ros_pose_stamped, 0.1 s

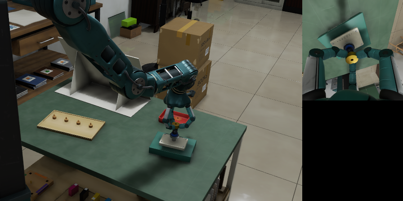R 560 73 101, -9 -20 -97, -33 -92 22, 23, tips 0 -23 136, 16 9 135, -17 10 136. Base. Camera -297 -812 871, 56 68 -47, 80 -60 7
pose: {position: {x: 0.5600, y: 0.0727, z: 0.1014}, orientation: {x: 0.979, y: -0.172, z: -0.026, w: 0.109}}
gripper: {position: 0.0235}
thumb: {thumb_x: 0.0000, thumb_y: -0.0226, thumb_z: 0.1359}
index: {index_x: 0.0157, index_y: 0.0091, index_z: 0.1348}
middle: {middle_x: -0.0168, middle_y: 0.0097, middle_z: 0.1356}
base: {forward: 0.0000, left: 0.0000, turn_left: 0.000}

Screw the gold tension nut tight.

pose: {position: {x: 0.5574, y: 0.0747, z: 0.1022}, orientation: {x: 0.901, y: -0.420, z: -0.044, w: 0.098}}
gripper: {position: 0.0088}
thumb: {thumb_x: 0.0000, thumb_y: -0.0153, thumb_z: 0.1321}
index: {index_x: 0.0078, index_y: 0.0061, index_z: 0.1308}
middle: {middle_x: -0.0081, middle_y: 0.0054, middle_z: 0.1302}
